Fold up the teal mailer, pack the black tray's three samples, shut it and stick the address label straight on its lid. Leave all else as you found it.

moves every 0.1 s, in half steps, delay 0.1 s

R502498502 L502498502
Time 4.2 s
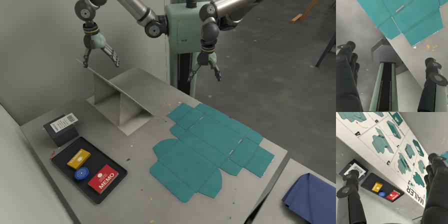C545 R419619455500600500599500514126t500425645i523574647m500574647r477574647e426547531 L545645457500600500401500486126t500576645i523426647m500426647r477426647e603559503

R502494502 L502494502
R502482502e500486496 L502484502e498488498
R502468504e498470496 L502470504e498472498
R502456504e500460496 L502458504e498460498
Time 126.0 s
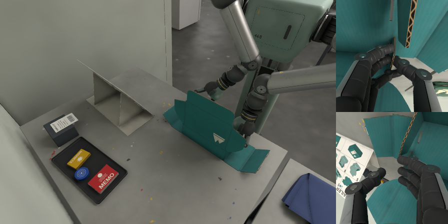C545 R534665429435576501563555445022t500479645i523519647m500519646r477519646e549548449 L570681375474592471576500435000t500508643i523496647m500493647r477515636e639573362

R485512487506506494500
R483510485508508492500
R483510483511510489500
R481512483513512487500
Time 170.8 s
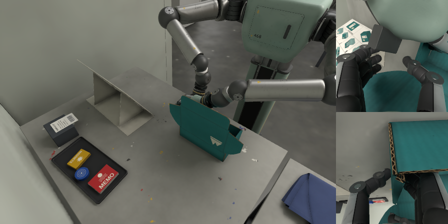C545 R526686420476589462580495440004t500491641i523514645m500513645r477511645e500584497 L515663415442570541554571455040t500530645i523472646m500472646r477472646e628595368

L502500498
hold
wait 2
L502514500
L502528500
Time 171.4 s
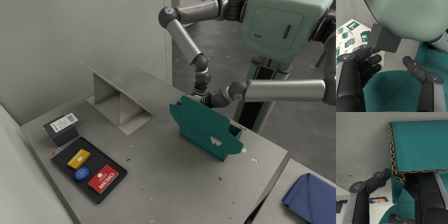C545 R526686420476589462580495440004t500491641i523514645m500513645r477511645e500584497 L515663414442570541554571455040t500530645i523472646m500472646r477472646e628595368

L502528500
L502522498
L502520498
L504522498
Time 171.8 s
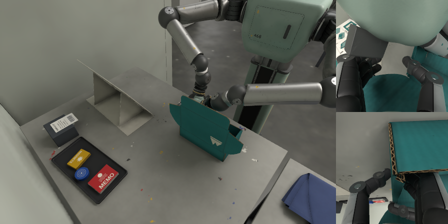C545 R526686420476589462580495440004t500491641i523514645m500513645r477511645e500584497 L515668414441570541553572455038t500528645i523472646m500472646r477472646e628598368

L504526498t500505501
L504530500t500508502
L504534500t500512503
L504538500t500516504
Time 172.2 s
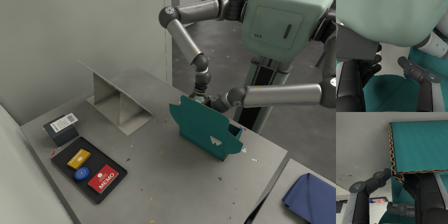C545 R526686420476589462580495440004t500491641i523514645m500512645r477511645e500584497 L515670414441570541553572455029t500519642i523472646m500472646r477472646e628599369

L504542500502500498500t500521505
L504546500t500526506
L504544500t500531507
Lt500536508
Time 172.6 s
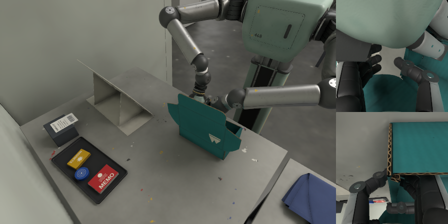C545 R526686421476589462579496439004t500491641i523515645m500513645r477511645e500584497 L515672414441570541553572455022t500512639i523472646m500472646r477472646e628601369

Lt500540508
Lt500544508
R502506498 Lt500547507
Lt500548505
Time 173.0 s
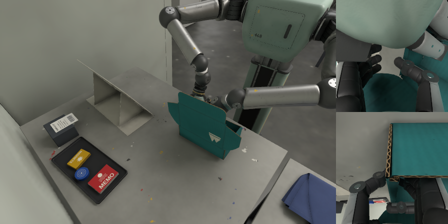C545 R526686421476589462579496439004t500491641i523515645m500513645r477511645e500584497 L515672414441570541553572455023t500513640i523472646m500472646r477472646e628601369

Lt500549503
L506542498t500550502
L506530498
L504518500
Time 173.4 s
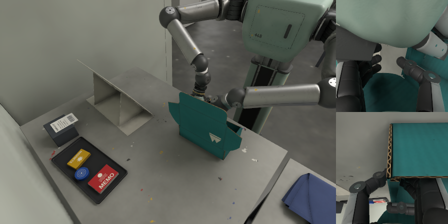C545 R526686421476589462579496439004t500491641i523515645m500513645r477511645e500584497 L515671414441569541553572455028t500518641i523472646m500472646r477472646e628600369

Rt500515493i500493497m500488495r500484493 L502506502t500545502
L502496502e496494500
L506482498t500535500e502484494
L512472495t500528499
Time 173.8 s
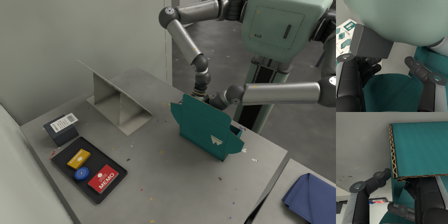C545 R526686420476589462580495440004t500492641i523514645m500513645r477512646e500584497 L513667415442570542554572455046t500537645i523472646m500472646r477472646e627598369

L515478491t500519499
Lt500509499
Lt500482501
Lt500473500
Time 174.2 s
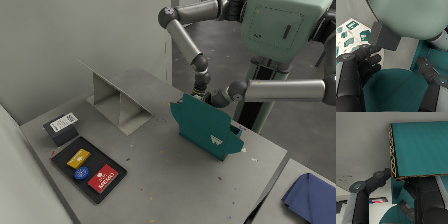C545 R526686420476589462580495440004t500492641i523514645m500513645r477512645e500584497 L515663414442570542554571456069t500560645i523472646m500472646r477472646e628595368

Lt500473499
hold
Lt500491499
hold
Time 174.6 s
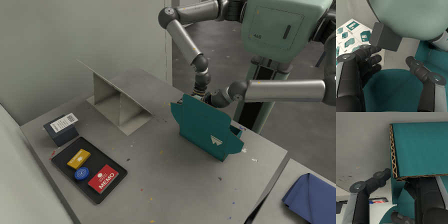C545 R526686420476589462580495440004t500492641i523515645m500513645r477512646e500584497 L515663414442570542554572456044t500534645i523472646m500472646r477472646e629595368

R502498500500500500500 Lt500498500
hold
hold
hold
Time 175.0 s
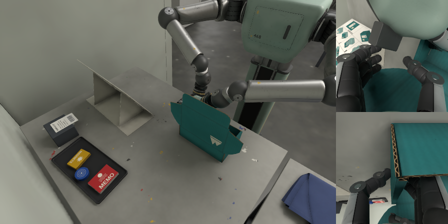C545 R526686420476589462580495440004t500491641i523515645m500513645r477511645e500584497 L515663414442570542554572456040t500530645i523472646m500472646r477472646e629595368

hold
Rt500507498i500496499m500493498r500492497 L512492493494500494500
Rt500501500i500499500m500499500r500500501 L523488485489500487500
Rt500499500i500501500m500501500r500501500 L525484481489500487500
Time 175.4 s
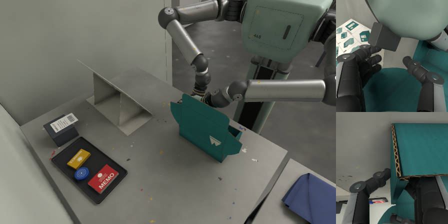C545 R526686420476589462580495440004t500491641i523515645m500513645r477511645e500584497 L516663413443572541555570454040t500530645i523472646m500472646r477472646e628594367

L525486481489500485500
Rt500499499i500501499m500501499r500501499 L525486481489500485500
Rt500499500 L527486483487502485500
Rt500494500i500505500m500505500r500505500 L527488481487502485500
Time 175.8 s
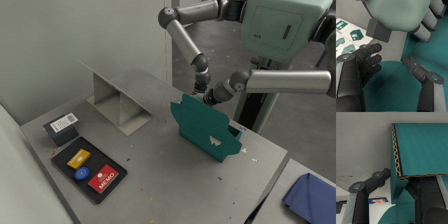C545 R526686420476589462580495440008t500490642i523517645m500515646r477513646e500584497 L521660409451580534562560449040t500530645i523472646m500472646r477472646e628586367

R502496502t500486502i500509501m500509501r500512500 L531486480489500485500
R502480502500502500500t500481503i500512501m500512501r500514501 L553484475489500487500
R502460500500502498500t500486503i500509501m500509501 L580482468487500489500e543464476
R504448498498500498500t500491502i500505501 L592482465487498489500e556464473
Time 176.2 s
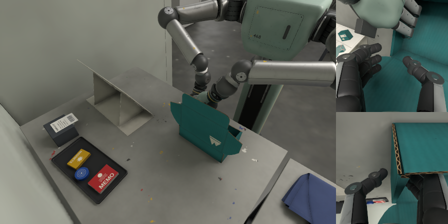C545 R526684421476589462579495439025t500480643i523524646m500522646r477522646e500583497 L529657404460588527568548444040t500530645i523472646m500472646r477472646e629580366

R504444498498500498500i500501500 L594482465487498489500e555470477
R504444500 L592486465489500489500e557476479
R500444502500500498500i500499500m500501500 L590486463491500489500e559478481
R496446508502500496500t500499500 L590492463491500489500e557482485
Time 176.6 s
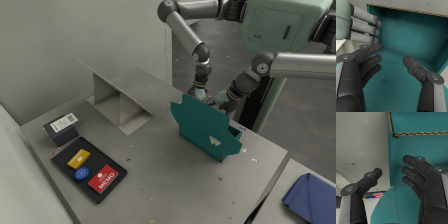C545 R526673420478589461579493439038t500471645i523528646m500527647r477528647e499576500 L549653396466592518571537440040t500530645i523472646m500472646r477472646e642572361

R489446513504500494500 L590494463492500492500e565484486
R483450523508500492500 L588494461492500492500
R476452529511500491500 L590496459492500492500
R472454531511500491500 L590498461494500492500
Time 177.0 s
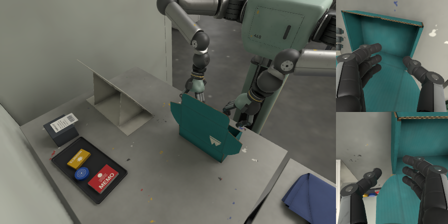C545 R524661423481591464579492439040t500471645i523528646m500528647r477528647e499570506 L569652388472595512574529439040t500530645i523472646m500472646r477472646e657569357

R472454531511500491500 L590498461494500492500
R472456531513502491500 L590498459492500492500
R474456531513502489500 L590498459493500490500e570492502
R474454531513500491500 L588498461494500492500e568492508
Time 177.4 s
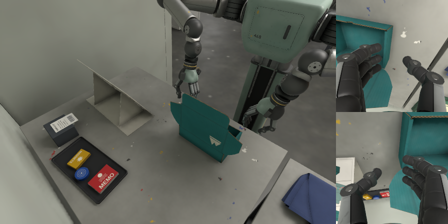C545 R517652430488595472578492438040t500471645i523528646m500528647r477528647e498565515 L589652379478597507575522437040t500530645i523472646m500472646r477472646e675569356

R472456531513500491500e509464521 L588496461494500492500e572490508
R472456531511502491500e511456519 L590498459492500492500e567486516
R474454531511500491500e513456515 L588498461492500492500e565486518
R474456533513500491500e513460511 L588496461494500492500e565492520
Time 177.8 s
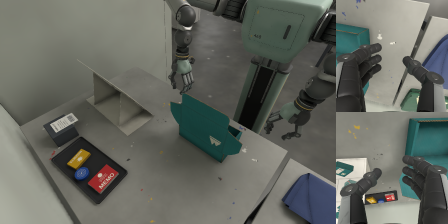C545 R511642437495598480577491437040t500471645i523528646m500528647r477528647e500558521 L608652370483599503576514437040t500530645i523472646m500472646r477472646e691566359

R474458529510502493500e514462505 L582496462494500492500e559502519
R485474517506500494500e510474499 L551498479
Re504490496 L518500493
R498500502
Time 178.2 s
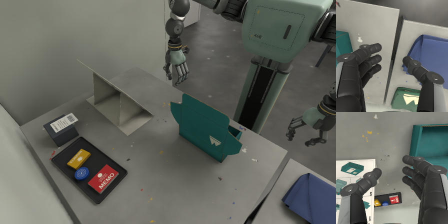C545 R507634442501599487577491437040t500471645i523528646m500528647r477528647e503550524 L625651363488599500576509436040t500530645i523472646m500472646r477472646e705567363

hold
hold
hold
R504498504 L502498504
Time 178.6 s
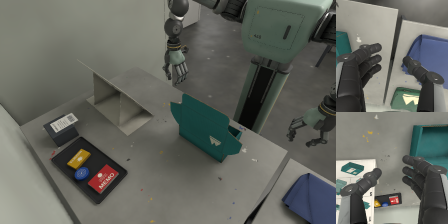C545 R506634442502599487577491437040t500471645i523528646m500528647r477528647e503550524 L625651362489599499577508436040t500530645i523472646m500472646r477472646e704567363

R504498506 L502496504
R504498504
hold
hold
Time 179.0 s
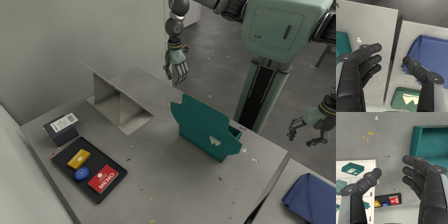C545 R507634443501599487577491437040t500471645i523528646m500528647r477528647e503550525 L625651363489599499577508436040t500530645i523472646m500472646r477472646e704567363

hold
R502494502e500494494 L502494502e494492498
R500480502e500482494 L502480502e494478498
R500464502e500466496 L500464502e494464498
R502452504e500458496 L500452502e494456498
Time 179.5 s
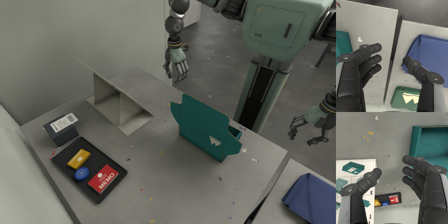C545 R507631443501599487577491437040t500471645i523528646m500528647r477528647e503548524 L625648362489599499577508436040t500530645i523472646m500472646r477472646e704564363

R502444504e500452496 L502444502e496452500
R502448502e500454494 L502448502e496454500
R502452502e500456494 L502452502e494454498
R500458502e500458494 L502458502e494456498
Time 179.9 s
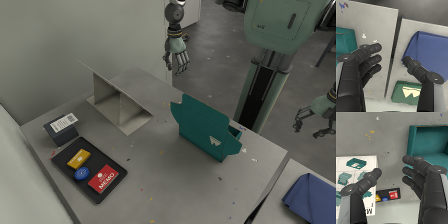C545 R507620443501599487577491437040t500471645i523528646m500528647r477528647e503538525 L625637363488599499577508436040t500530645i523472646m500472646r477472646e705555363

R500468502e498462494 L500468502e492460498
R502484502e498478492 L500484502e492476498
hold
hold
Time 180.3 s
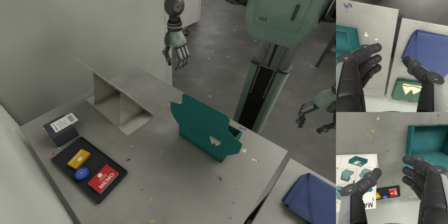C545 R507615443501599487577491437040t500471645i523528646m500528647r477528647e503530525 L625632363489599499577508436040t500530645i523472646m500472646r477472646e704547363

hold
hold
hold
B501497503
B502490510
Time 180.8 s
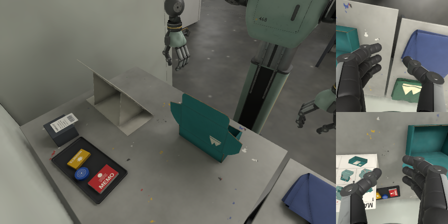C545 R507615443501599487577491437040t500471645i523528646m500528647r477528647e503531525 L625632363489599499577508436040t500530645i523472646m500472646r477472646e704547363

B504481518
B507472525
B509464532
B511457539
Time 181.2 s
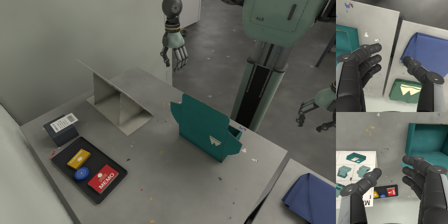C545 R504614440502599488580491441040t500471645i523528646m500528647r477528647e495531521 L625632365488599499580509440040t500530645i523472646m500472646r477472646e704547370

B513452545
B515446551
B516442554
B518437558
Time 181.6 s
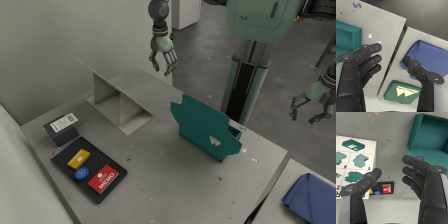C545 R492615431504599488587491452040t500471645i523528646m500528647r477528647e473531511 L623632374489599497587508451040t500530645i523472646m500472646r477472646e700547389

B518435561
B519434562
B519433562
L502498502 B519434562
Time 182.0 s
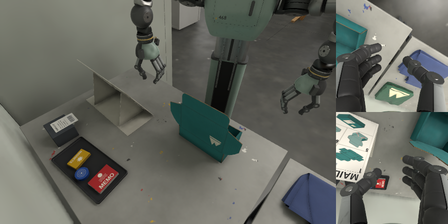C545 R479615418506599489595491469040t500471645i523528646m500528647r477528647e446531492 L618632385490599495594508468040t500530645i523472646m500472646r477472646e692547414

B518437560
B517438558
B516442554
B515446550
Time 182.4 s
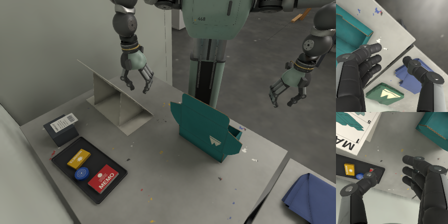C545 R469615401508599490599491487040t500471645i523528646m500528647r477528647e423531469 L612631395491599493599508486040t500530645i523472646m500472646r477472646e679547437

B513452544
B510461537
L506500502 B508467531
L508500502500500500500 B506474524
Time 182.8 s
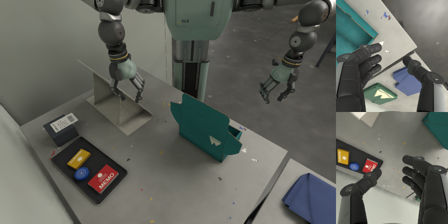C545 R463615388509599491600491501040t500471645i523528646m500528647r477528647e409531449 L605631401492599492600508499040t500530645i523472646m500472646r477472646e667547453

B504483516
B502492508
hold
hold
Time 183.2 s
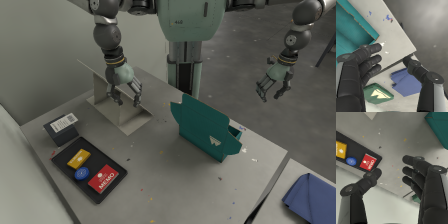C545 R462615383510599492599491506040t500471645i523528646m500528647r477528647e404530441 L603631404493599492600508505040t500530645i523472646m500472646r477472646e662547458

hold
hold
L496498502
hold
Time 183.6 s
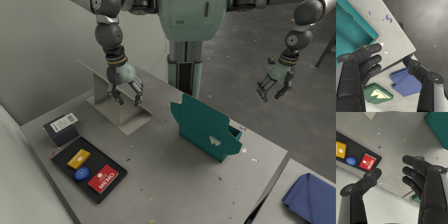C545 R463614383509599491599491506040t500471645i523528646m500528647r477528647e404531441 L604632404492599492600508505040t500530645i523472646m500472646r477472646e662547458

hold
hold
R498502500500502500500
R483524485502508502500t500496500i500504500m500504500r500504500
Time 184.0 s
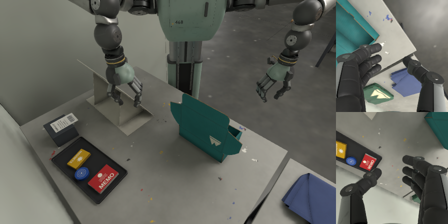C545 R462615383510599492599491506040t500471645i523528646m500528647r477528647e404531441 L603631404492599492600508505040t500530645i523472646m500472646r477472646e662547458

R466548468502516502500t500492500i500507500m500508500r500508500
R460560460502520502500t500489500i500511500m500511500r500511500
R458560458504522502500t500488500i500512500m500512500r500512500
R460560460504522502500t500487500i500512500m500512500r500512500
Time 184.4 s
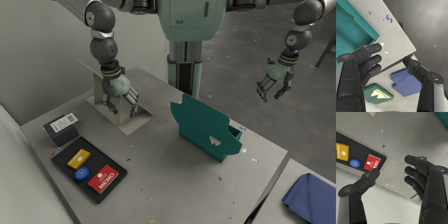C545 R457624377508599493600492495051t500465645i523533646m500534647r477534647e405535437 L604632404492599492600508505040t500530645i523472646m500472646r477472646e662547458

R460560460502522502500t500487500i500512500m500512500r500512500
R460558460502520502500t500487500i500512500m500512500r500512500e522526469
R460558460502520502500t500490500i500509500m500509500r500509500e524526469
R460558460502522504500i500506500e526532467
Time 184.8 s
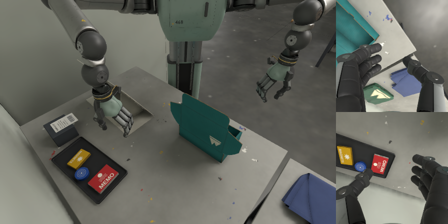C545 R448637367505600495598494479079t500452645i523548647m500548647r477548647e408541431 L604631404492599492600508505040t500530645i523472646m500472646r477472646e662547458

R460558460502522504500
R460558458502520502500e528548467
R460558460502520502500r500501500e530554468
R460558460502522502500
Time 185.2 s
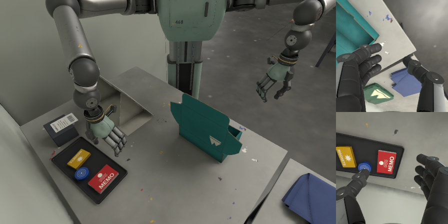C545 R439650357503600497593496463090t500446645i523553647m500553647r477553647e414549424 L604632404492599492600508505040t500530645i523472646m500472646r477472646e662547458

R462556460502520504500
R462558460502520504500
R466554462502520502500
R477532477500512502500
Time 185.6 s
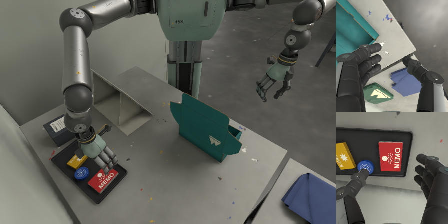C545 R431664348501600500586499449090t500445645i523553647m500553647r477553647e424561417 L603631404492599492600508505040t500530645i523472646m500472646r477472646e662546458

hold
hold
hold
hold
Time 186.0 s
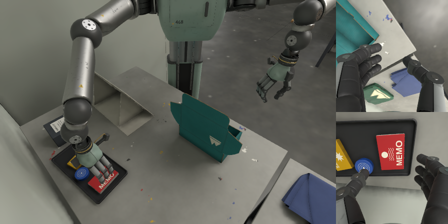C545 R428668344500600500583500444090t500445645i523553647m500553647r477553647e430566414 L604632404492599492600508505040t500530645i523472646m500472646r477472646e662546458

R500500502
R500514502t500502500i500498500m500498500r500498500
R500538506500502500500t500505500
R498556508t500502500i500499500m500499500r500499500
